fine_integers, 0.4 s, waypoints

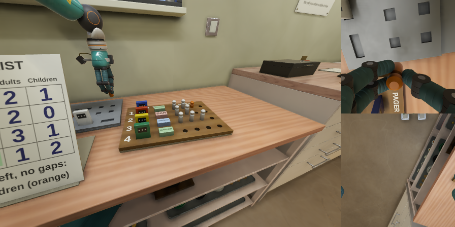R 318 -192 1294, 0 0 -100, 0 100 0, 126, tips 0 -75 146, 12 74 147, -12 74 147. L 314 587 901, 0 0 -100, 63 78 0, 8, tips 0 12 145, 12 -12 146, -12 -13 147. Base. Head 46 30. Camera 171 65 1059, 60 62 -51, 72 -70 0
31808,-19205,129385,7,31409,-23,12610,0,-7489,14559,1151,7363,14674,-1152,7364,14674,31395,58658,90072,10402,29594,-19,755,0,1219,14491,1152,-1220,14589,-1151,-1272,14669,0,0,0,8004,5323

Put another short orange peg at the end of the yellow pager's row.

31823,-19188,129389,6,31408,-16,12610,0,-7487,14560,1151,7360,14675,-1152,7360,14675,40412,46626,90121,9727,29749,-192,0,0,586,14191,1151,-874,14447,-1152,-481,14377,-13,-3,1,7997,5322
